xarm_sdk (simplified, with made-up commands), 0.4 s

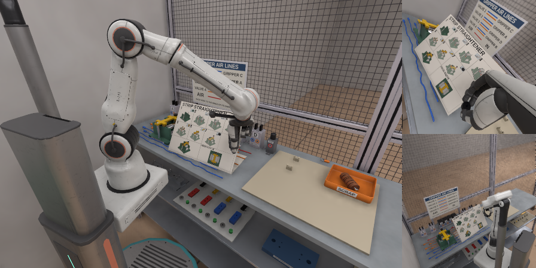R 382 -345 159, 0 0 -100, 95 30 -1, 18, tips 21 45 176, 34 84 178, 8 84 177, -14 60 80, -31 59 73. Base. Camera -408 -561 640, 80 39 -45, 43 -90 -2
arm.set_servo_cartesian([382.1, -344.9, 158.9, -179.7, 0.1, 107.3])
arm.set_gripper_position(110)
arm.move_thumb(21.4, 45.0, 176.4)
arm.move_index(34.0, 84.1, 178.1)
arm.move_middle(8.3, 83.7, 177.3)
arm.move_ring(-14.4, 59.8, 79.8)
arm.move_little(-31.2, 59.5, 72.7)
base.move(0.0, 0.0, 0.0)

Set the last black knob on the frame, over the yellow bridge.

arm.set_servo_cartesian([410.7, -247.5, 180.4, -179.8, -0.3, 108.0])
arm.set_gripper_position(17)
arm.move_thumb(23.5, 69.3, 168.3)
arm.move_index(31.2, 70.6, 173.1)
arm.move_middle(8.0, 72.4, 172.6)
arm.move_ring(-14.7, 60.2, 79.4)
arm.move_little(-30.3, 58.5, 73.3)
base.move(-0.1, -0.1, 0.0)
